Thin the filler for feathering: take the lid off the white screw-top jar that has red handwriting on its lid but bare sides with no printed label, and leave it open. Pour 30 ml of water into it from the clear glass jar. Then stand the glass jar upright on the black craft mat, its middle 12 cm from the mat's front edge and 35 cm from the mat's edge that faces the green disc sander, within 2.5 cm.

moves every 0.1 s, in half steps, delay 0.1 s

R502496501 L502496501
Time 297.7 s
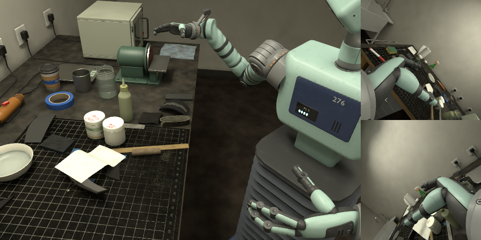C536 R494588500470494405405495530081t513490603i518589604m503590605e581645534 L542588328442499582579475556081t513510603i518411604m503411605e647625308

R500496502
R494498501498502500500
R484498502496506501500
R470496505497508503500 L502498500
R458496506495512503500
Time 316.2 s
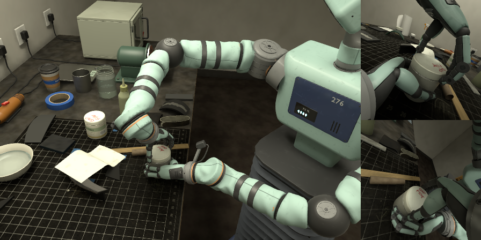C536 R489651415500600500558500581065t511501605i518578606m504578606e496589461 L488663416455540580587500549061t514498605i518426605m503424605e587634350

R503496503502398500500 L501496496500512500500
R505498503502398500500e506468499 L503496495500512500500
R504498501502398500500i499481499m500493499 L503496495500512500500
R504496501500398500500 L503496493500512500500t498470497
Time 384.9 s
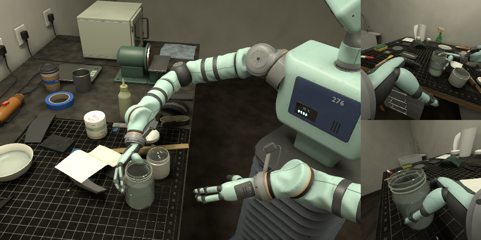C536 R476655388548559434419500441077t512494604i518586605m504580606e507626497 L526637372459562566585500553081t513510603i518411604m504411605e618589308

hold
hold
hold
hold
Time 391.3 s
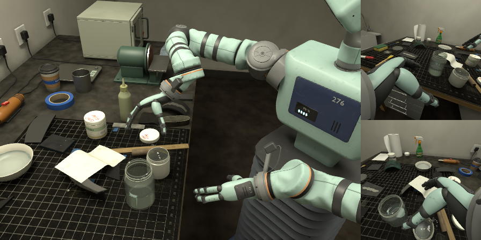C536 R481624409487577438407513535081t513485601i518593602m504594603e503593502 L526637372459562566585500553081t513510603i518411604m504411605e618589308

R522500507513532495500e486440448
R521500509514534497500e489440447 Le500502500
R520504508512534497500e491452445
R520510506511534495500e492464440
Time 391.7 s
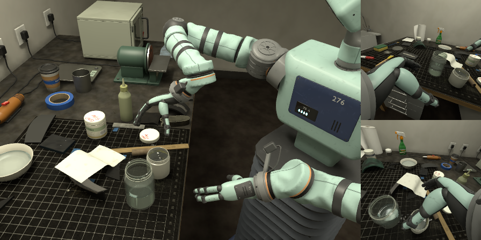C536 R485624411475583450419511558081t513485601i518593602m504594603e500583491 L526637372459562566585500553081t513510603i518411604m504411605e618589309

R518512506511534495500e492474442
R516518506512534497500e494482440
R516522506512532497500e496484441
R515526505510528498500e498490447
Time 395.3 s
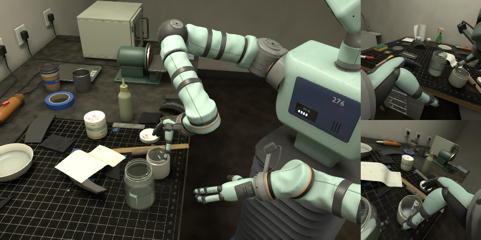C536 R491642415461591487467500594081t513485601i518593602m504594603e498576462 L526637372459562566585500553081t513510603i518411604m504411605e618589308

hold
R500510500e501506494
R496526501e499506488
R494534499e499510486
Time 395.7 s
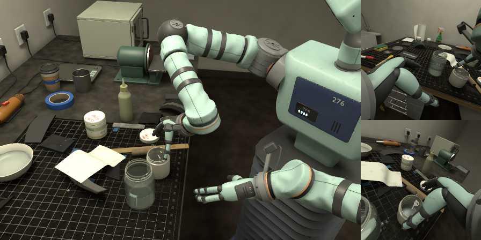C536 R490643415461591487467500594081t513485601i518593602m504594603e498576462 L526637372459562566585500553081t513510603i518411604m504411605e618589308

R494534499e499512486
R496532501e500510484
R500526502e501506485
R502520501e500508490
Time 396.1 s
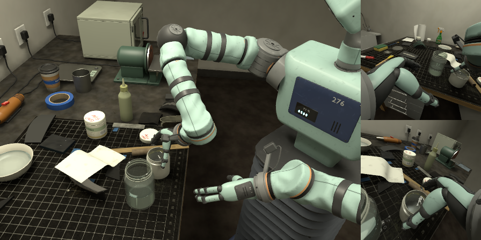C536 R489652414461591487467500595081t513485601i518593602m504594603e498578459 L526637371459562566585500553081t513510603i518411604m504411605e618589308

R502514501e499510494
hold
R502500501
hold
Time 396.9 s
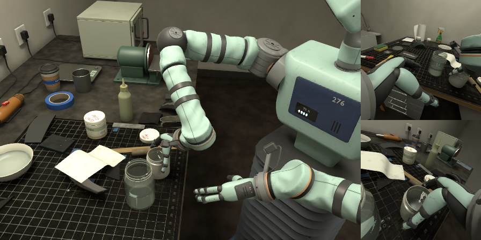C536 R489656414461591487467500594081t513485601i518593602m504594603e498580457 L526637372459562566585500553081t513510603i518411604m504411605e618589308

Rt500504502i500495502m500495502
Rt500505503i500494503m500494502
Rt500506502
Rt500506502i500497501m500495500
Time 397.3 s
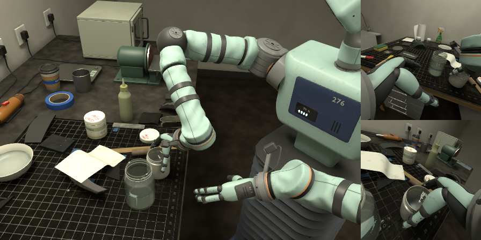C536 R489656414461591487467500594081t513487602i518590604m504590605e498580457 L526637371459562566585500553081t513510603i518411604m504411605e618589308

Rt500505501i500497501m500495500
Rt500505501i500494501m500495500
Ri500494500m500495500
Rm500495500
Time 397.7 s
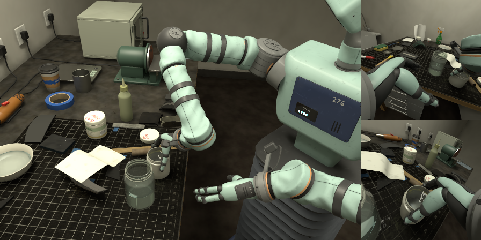C536 R489656414461591487467500594078t513494604i518585605m504584605e498580457 L526637372459562566585500553081t513510603i518411604m504411605e618589308

Rt499505500i500497500m500495500
Ri500495500m500495500
Rt500505500i500495500m500495500
Rt500498500i500496500m500499500
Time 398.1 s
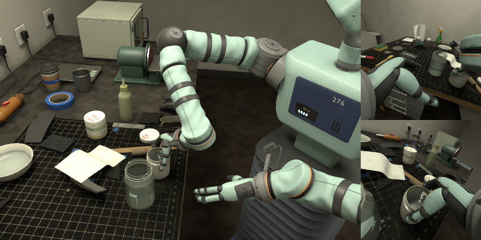C536 R489656414461591487467500594068t513498605i518579606m504579605e498580457 L526637371459562566585500553081t513510603i518411604m504411605e618589308

Rt500506501m500498500
Rt500517501i500492501m500496500
Rt501527500i500487501m500493500
Rt501526499i500486500m500492499
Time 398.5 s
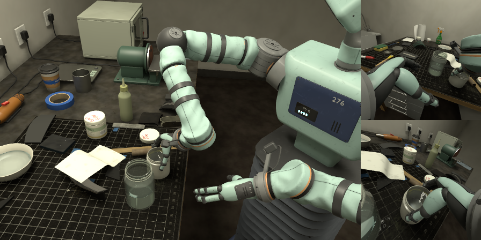C536 R489656414461591486467500594065t513499605i518577605m504577605e498580457 L526637372459562566585500553081t513510603i518411604m504411605e618589308

Rt501524499i499485500m500491499
hold
hold
hold
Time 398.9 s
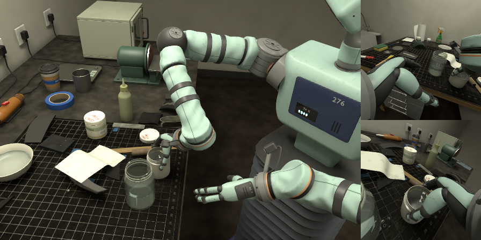C536 R489656414461591487467500594063t513501605i518576606m503578605e498580457 L526637371459562566585500553081t513510603i518411604m504411605e618589308

hold
hold
hold
hold
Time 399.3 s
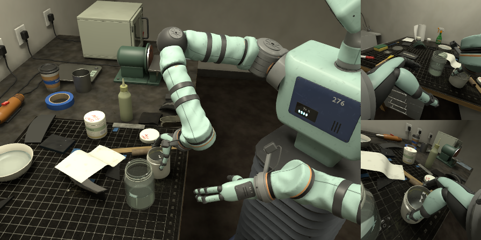C536 R489656414461591487467500594063t513501605i518576606m503578605e498580457 L526637371459562566585500553081t513510603i518411604m504411605e618589308

hold
R500494502
R500484502
R499472502
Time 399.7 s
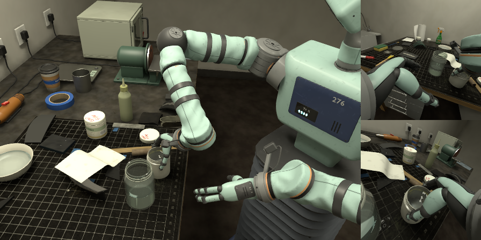C536 R489655414461591487467500594063t512501605i518576606m503578605e498579457 L526637371459562566585500553081t513510603i518411604m504411605e618589308

R496460507
R493450514
R479448525
R466454539
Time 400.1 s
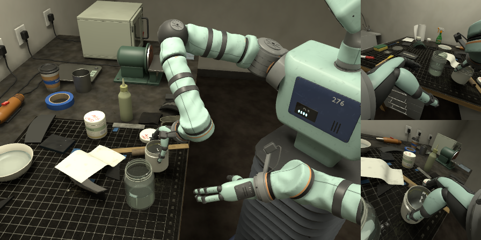C536 R487648416461591486467500594063t512501605i518576606m503578605e499574461 L526637371459562566585500553081t513510603i518411604m504411605e618589308

R453466552500498500500
R444478560500496500500
R441488563500496502500
R443494563500496502500
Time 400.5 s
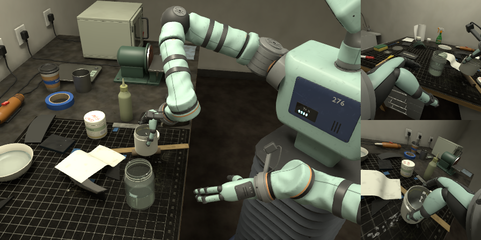C536 R477641427462591486466500594063t512501605i518576606m503578605e500569476 L526637372459562566585500553081t513510603i518411604m504411605e618589308

R445500562
R446502560500496502500
R451506555
R456510549500498500500
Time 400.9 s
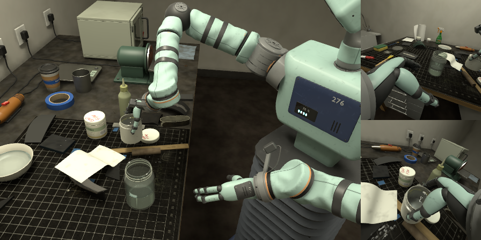C536 R463642440462591484463500593063t512501605i518576606m503578605e503570489 L526637372459562566585500553081t513510603i518411604m504411605e618589308

R463514542500498500500
R471520534500496502500
R479526525
R486528518
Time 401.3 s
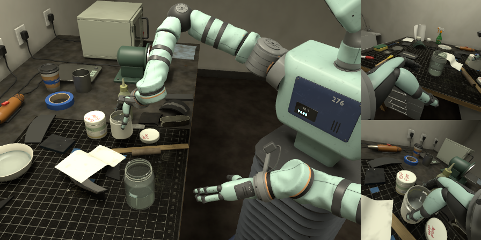C536 R454646450462591484461500592063t512501605i518576606m503578605e504573496 L526637372459563566585500553081t513510603i518411604m504411605e618589308

R492524510
R499522506
R503518503
R502512501
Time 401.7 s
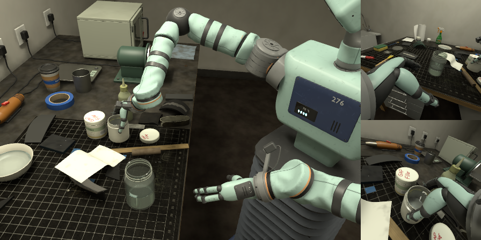C536 R451653453462591484460500592063t512501605i518576606m503578605e503576496 L526637372459563566585500553081t513510603i518411604m504411605e618589308

hold
R504496499
hold
hold
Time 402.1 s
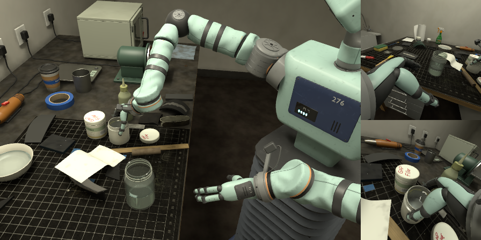C536 R451656453462591484460500592063t512501605i518576606m503578605e503577495 L526637372459562566585500553081t513510603i518411604m504411605e618589308

hold
hold
hold
hold
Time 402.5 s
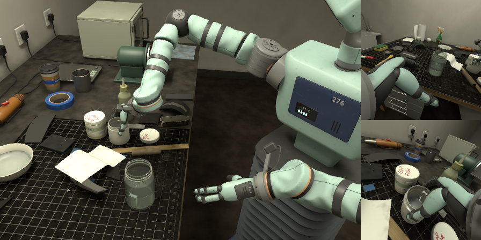C536 R451656453462591484460500592063t512501605i518576606m503578605e503577495 L526637372459562566585500553081t513510603i518411604m504411605e618589308

hold
hold
hold
R502498501t501512500i499492500m501495500
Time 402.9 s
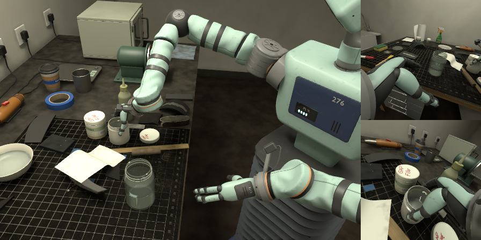C536 R451656453462591484460500592063t512501605i518576606m503578605e503577495 L526637372459562566585500553081t513510603i518411604m504411605e618589308

Rt500499500i500499500m500499500
Ri500501500m500501500
Rt500499500i500502500m500502500
Ri500503500m500503500
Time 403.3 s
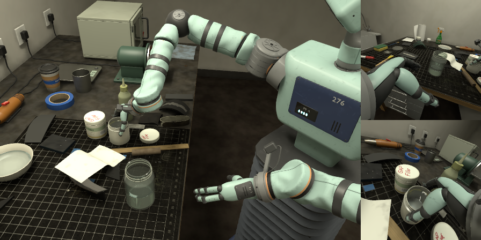C536 R451656453462591484460500592067t512498604i518577606m503578605e503578495 L526637372459562566585500553081t513510603i518411604m504411605e618589308

Rt500499501i500503500m500503500
Rt500492499i500506500m500510500
R504496499t500488497i500511498m500511499
Rt501489496
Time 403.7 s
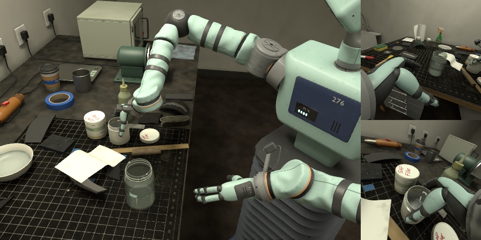C536 R451656453462591484460500592075t512495605i518581606m503583605e503578495 L526637372459562566585500553081t513510603i518411604m504411605e618589308

Rt501496498
Rt501500500
Rt500502501
hold
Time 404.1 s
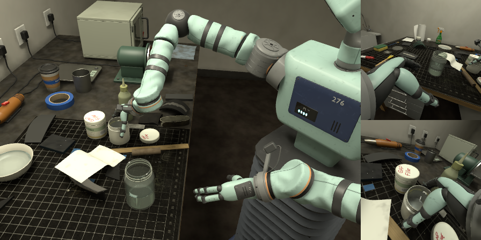C536 R451656453462591484460500592081t513487602i518590604m503591604e503578495 L526637372459562566585500553081t513510603i518411604m504411605e618589308

hold
hold
hold
R502486500
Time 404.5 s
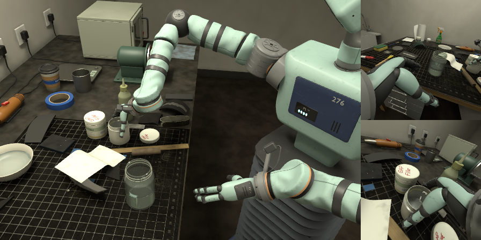C536 R451656453462591484460500592081t513488603i518590604m503591604e503578495 L526637372459562566585500553081t513510603i518411604m504411605e618589308

R502470500500498500500
R504454499
R506436501
R509426502
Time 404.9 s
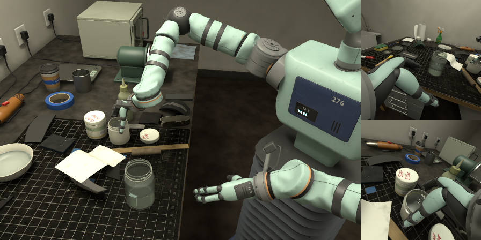C536 R451650453462591483460500591081t513488603i518590604m503591604e504575497 L526637372459562566585500553081t513510603i518411604m504411605e618589308

R515422505
R516424506
R515434505
R513444503500500500500
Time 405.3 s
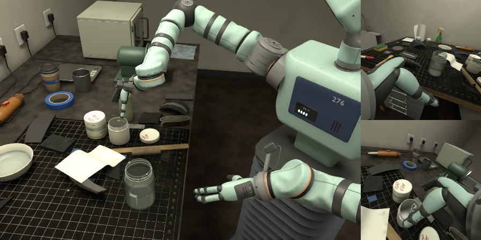C536 R453634454462591483459500591081t513488603i518590604m503591604e509570503 L526637372459562566585500553081t513510603i518411604m504411605e618589308

R511454504
R509468502
R504484501
hold
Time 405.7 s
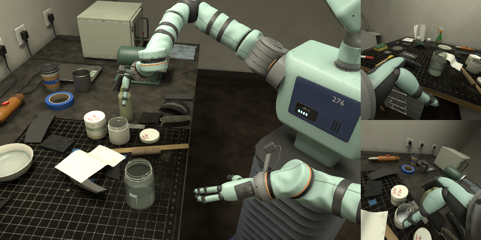C536 R455625454462591483459500591081t513488603i518590604m503591604e511568506 L526637372459562566585500553081t513510603i518411604m504411605e618589308

hold
hold
hold
hold
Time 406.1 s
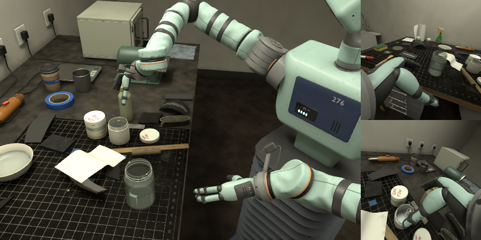C536 R455624454462591483459500591081t513488603i518590604m503591604e511568506 L526637372459562566585500553081t513510603i518411604m504411605e618589308

hold
hold
hold
hold
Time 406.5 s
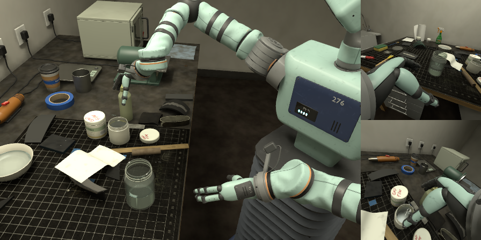C536 R455624454462591483459500591081t513488603i518590604m503591604e511568506 L526637372459562566585500553081t513510603i518411604m504411605e618589308

hold
hold
hold
hold
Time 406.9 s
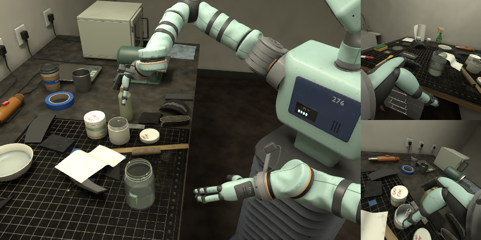C536 R455624454462591483459500591081t513488603i518590604m503591604e511568506 L526637372459562566585500553081t513510603i518411604m504411605e618589308

hold
hold
hold
hold
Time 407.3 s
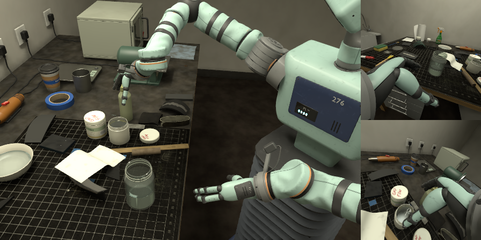C536 R455624454462591483459500591081t513488603i518590604m503591604e511568506 L526637372459562566585500553081t513510603i518411604m504411605e618589308

hold
hold
hold
hold
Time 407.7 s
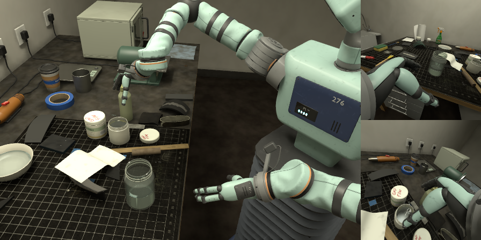C536 R455624454462591483459500591081t513488603i518590604m503591604e511568506 L526637372459562566585500553081t513510603i518411604m504411605e618589308

hold
hold
hold
hold
